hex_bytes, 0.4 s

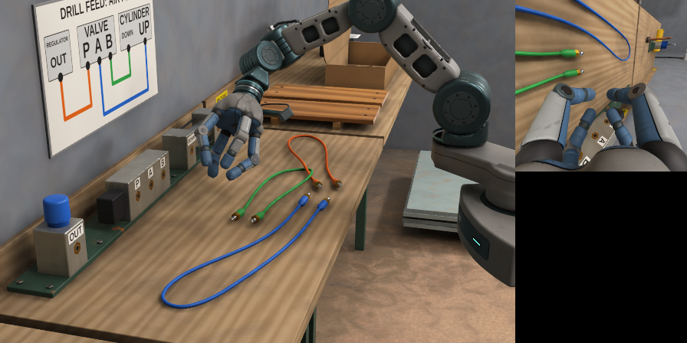R -76 486 1334, -31 62 -73, -82 -55 -12, 35, tips 0 -27 158, 27 0 157, 0 27 158, -27 0 158. Base. Camera 1445, 0 35 94, 100 1 0

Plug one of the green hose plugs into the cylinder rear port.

8966889088397BC7F8C8D800800800800800800800800800800800800800800800
